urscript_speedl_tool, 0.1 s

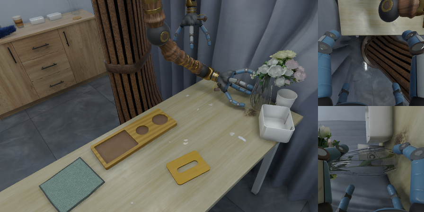R 443 711 968, 83 16 -54, 29 70 65, 152, tips 0 -86 179, 85 0 179, 0 85 179, -85 0 179. L 168 584 1313, 0 96 -29, -11 -29 -95, 195, tips 0 110 179, 110 0 179, 0 -110 179, -110 0 179. Base. Camera 806, -4 63 77, 100 6 0

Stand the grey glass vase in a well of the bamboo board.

speedl(in_tool([-0.009, -0.009, 0.118, 0.00, 0.00, 0.00]), a=5) # right
rq_move(57) # right
set_thumb([0.000, 0.000, 0.000]) # right
set_index([0.000, 0.000, 0.000]) # right
set_middle([0.000, 0.000, 0.000]) # right
set_ring([0.000, 0.000, 0.000]) # right
speedl(in_tool([0.000, 0.000, 0.000, 0.00, 0.00, 0.00]), a=5) # left
rq_move(0) # left
set_thumb([0.000, 0.000, 0.000]) # left
set_index([0.000, 0.000, 0.000]) # left
set_middle([0.000, 0.000, 0.000]) # left
set_ring([0.000, 0.000, 0.000]) # left
set_base([0.000, 0.000, 0.00])
